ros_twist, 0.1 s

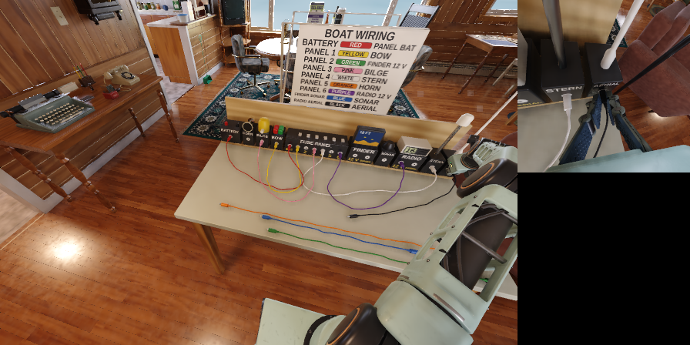R 743 -501 69, 55 -37 -74, -1 -90 44, 13. Base. Camera -2 155 638, 68 17 -72, 24 -97 0

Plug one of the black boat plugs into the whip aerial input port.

twist: {linear: {x: 0.000, y: 0.000, z: 0.000}, angular: {x: 0.00, y: 0.00, z: 0.00}}
gripper: {position: 0.028}
cmd_vel: {linear: {x: 0.000, y: 0.000}, angular: {z: 0.00}}
